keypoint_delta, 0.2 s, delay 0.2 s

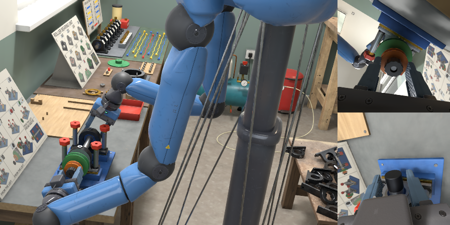R -203 752 1440, -42 91 3, 90 42 -7, 48. L -230 758 1165, 8 0 100, -94 33 7, 48. Base. Camera 832, 4 41 91, 100 -9 0

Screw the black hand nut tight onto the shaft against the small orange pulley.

R508473549489494499510504499 L498448471488504500511496499 B500500500
